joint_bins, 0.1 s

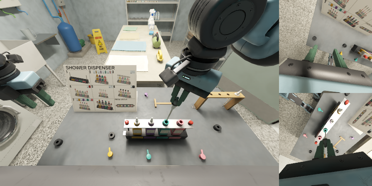R joints 140 36 -90 122 115 -92 -53, 365 -119 1096, 1 0 -100, 65 76 0, 11. L joints 127 76 -84 124 -77 103 -122, 381 357 1055, 1 -1 -100, 15 -99 1, 52. Torso joints 425. Base. Head 0 48. Camera 183 0 1332, 67 0 -74, 0 -100 0

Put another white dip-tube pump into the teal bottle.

125 128 126 130 124 130 129 19 128 128 128 128 128 128 128 121 128 128 128 128 128 128
